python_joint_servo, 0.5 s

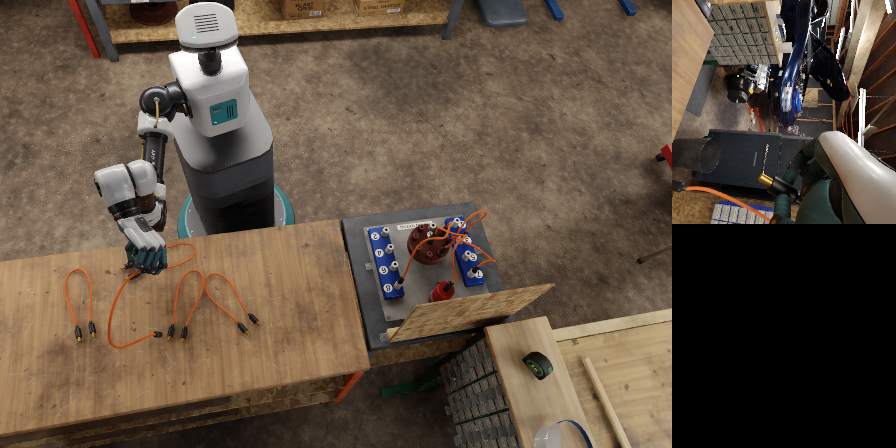R joints 71 25 109 27 -108 -49, 575 -375 1246, 59 -50 -64, 72 68 14, 2, tips 18 35 105, 18 60 108, 7 45 62, -10 43 56, -22 41 51. Torso joints 275. Base. Camera 1107 -261 2387, -36 28 -89, 45 89 10
arm.servo_j([1.231, 0.443, 1.909, 0.477, -1.878, -0.849])
arm.gripper.move(0.002)
arm.move_thumb(0.018, 0.035, 0.105)
arm.move_index(0.018, 0.060, 0.108)
arm.move_middle(0.007, 0.045, 0.062)
arm.move_ring(-0.010, 0.043, 0.056)
arm.move_little(-0.022, 0.041, 0.051)
torso.move(0.275)
base.move(0.000, 0.000, 0.000)

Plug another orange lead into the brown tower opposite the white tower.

arm.servo_j([1.228, 0.442, 1.906, 0.475, -1.873, -0.850])
arm.gripper.move(0.000)
arm.move_thumb(0.021, 0.062, 0.087)
arm.move_index(0.026, 0.028, 0.080)
arm.move_middle(0.007, 0.045, 0.063)
arm.move_little(-0.021, 0.041, 0.051)
